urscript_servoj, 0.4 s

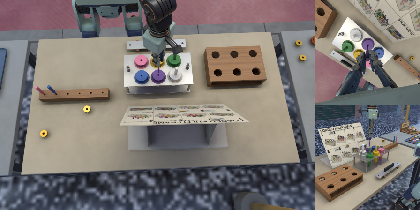R joints -18 22 15 106 -7 53 -17, 427 237 238, 0 0 -100, 81 -59 0, 11. Torso joints 405. Base. Camera 866 207 1022, -32 2 -95, 5 100 1
servoj([-0.3164, 0.3839, 0.2668, 1.8483, -0.1191, 0.9241, -0.3054])
rq_move(234)
set_torso([0.405])
set_base([0.000, 0.000, 0.0000])

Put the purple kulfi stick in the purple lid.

servoj([-0.3251, 0.4072, 0.2584, 1.8474, -0.1322, 0.9078, -0.2878])
rq_move(243)
